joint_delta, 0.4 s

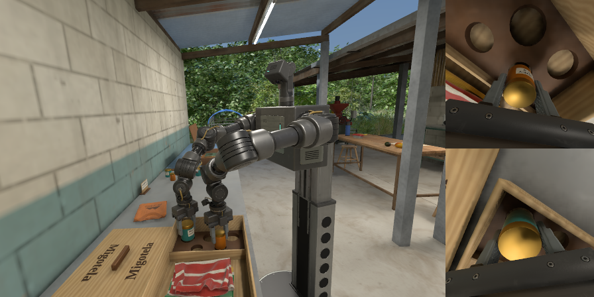R joints 84 -14 -122 48 -63 15 41, 578 19 73, 0 0 -100, -89 -46 0, 59. L joints 88 15 -120 103 -60 -9 98, 458 135 72, 0 0 -100, -98 -21 0, 47. Torso joints 820. Base. Camera 652 898 602, -28 -94 -19, -95 30 -5

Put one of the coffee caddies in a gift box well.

R491498495489506500496490 L490497497491504495493490
